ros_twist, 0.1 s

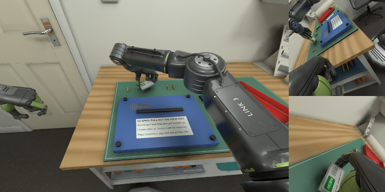R 593 -82 835, -2 -11 -99, 40 -91 9, 73, tips 15 0 125, 23 89 125, 7 89 125, -10 42 56, -22 42 51. L 410 352 862, 1 0 -100, -12 99 0, 16, tips 17 -25 106, 17 -68 108, 7 -43 74, -10 -40 66, -22 -39 60. Base. Head -7 43. Camera 104 -8 1208, 72 -9 -68, -12 -99 0

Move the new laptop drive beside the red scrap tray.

right_twist: {linear: {x: -0.006, y: 0.005, z: 0.076}, angular: {x: 0.00, y: 0.00, z: 0.00}}
right_gripper: {position: 0.059}
right_thumb: {thumb_x: 0.000, thumb_y: 0.000, thumb_z: 0.000}
right_index: {index_x: 0.000, index_y: 0.000, index_z: 0.000}
right_middle: {middle_x: 0.000, middle_y: 0.000, middle_z: 0.000}
right_ring: {ring_x: 0.000, ring_y: 0.000, ring_z: 0.000}
right_little: {little_x: 0.000, little_y: 0.000, little_z: 0.000}
left_twist: {linear: {x: 0.000, y: 0.000, z: 0.000}, angular: {x: 0.00, y: 0.00, z: 0.00}}
left_gripper: {position: 0.016}
left_thumb: {thumb_x: 0.000, thumb_y: 0.000, thumb_z: 0.000}
left_index: {index_x: 0.000, index_y: 0.000, index_z: 0.000}
left_middle: {middle_x: 0.000, middle_y: 0.000, middle_z: 0.000}
left_ring: {ring_x: 0.000, ring_y: 0.000, ring_z: 0.000}
left_little: {little_x: 0.000, little_y: 0.000, little_z: 0.000}
cmd_vel: {linear: {x: 0.000, y: 0.000}, angular: {z: 0.00}}
head: {pan: 0.00, tilt: 0.00}
